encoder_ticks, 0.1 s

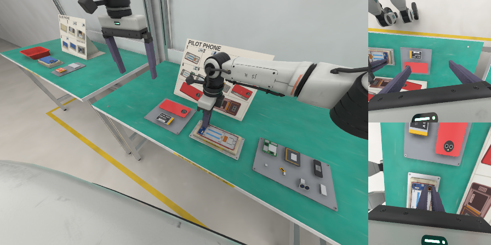R joints 96 -3 -106 60 -77 80 -17, 518 44 42, 0 -1 -100, 98 -22 0, 11. L joints -48 138 52 75 121 -92 23, 519 335 235, 0 0 -100, 0 100 0, 128. Torso joints 298. Base. Camera 144 24 464, 62 20 -76, 31 -95 0
3143,2010,847,2727,1176,2956,1859,11,1505,3619,2636,2902,3422,1007,2312,128,298,0,0,2048

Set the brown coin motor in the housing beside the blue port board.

3141,2015,849,2730,1177,2953,1857,18,1505,3619,2636,2902,3422,1007,2312,128,298,0,0,2048
